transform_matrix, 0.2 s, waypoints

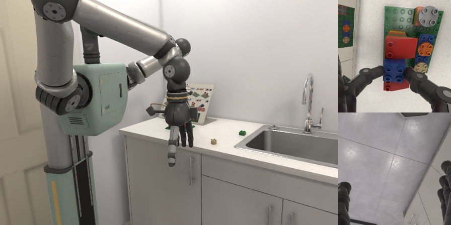R 462 -231 198, 0 0 -100, 0 100 0, 126, tips 0 -75 145, 23 74 147, 0 74 147, -23 74 147. L 244 700 121, 1 4 -100, -27 -96 -4, 25, tips 0 21 144, 23 -86 142, 0 -21 146, -23 -81 144. Base. Camera 633 -903 468, -27 94 -22, 96 27 -3
right matrix: -1.000 0.000 -0.002 0.462 0.000 1.000 -0.001 -0.231 0.002 -0.001 -1.000 0.198; gripper: 0.126; thumb: 0.000 -0.075 0.145; index: 0.023 0.074 0.147; middle: 0.000 0.074 0.147; ring: -0.023 0.074 0.147
left matrix: 0.963 -0.269 0.009 0.244 -0.269 -0.962 0.038 0.700 -0.001 -0.039 -0.999 0.121; gripper: 0.025; thumb: 0.000 0.021 0.144; index: 0.023 -0.086 0.142; middle: 0.000 -0.021 0.146; ring: -0.023 -0.081 0.144
base: 0.000 0.000 0.000

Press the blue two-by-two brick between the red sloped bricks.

right matrix: -1.000 0.001 -0.001 0.462 0.001 1.000 0.000 -0.230 0.001 0.000 -1.000 0.199
left matrix: 0.963 -0.269 0.013 0.244 -0.269 -0.963 0.032 0.700 0.004 -0.035 -0.999 0.117; gripper: 0.010; thumb: 0.000 -0.006 0.132; index: 0.023 -0.088 0.140; middle: 0.000 0.019 0.124
